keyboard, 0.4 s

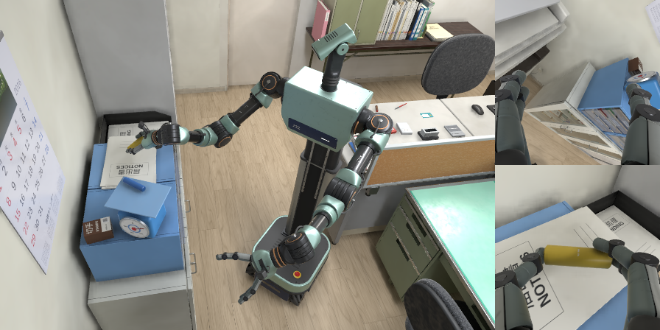R -406 1063 1150, -72 57 39, 41 -10 91, 68, tips 0 -48 145, 12 28 145, -12 47 147. L 11 1063 556, -84 53 -15, -50 -63 59, 126, tips 0 75 145, 12 -74 147, -12 -74 147. Camera 1390, 4 71 70, 100 -6 0

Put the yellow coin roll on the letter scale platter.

R> d9 r39 s55 q16 x15
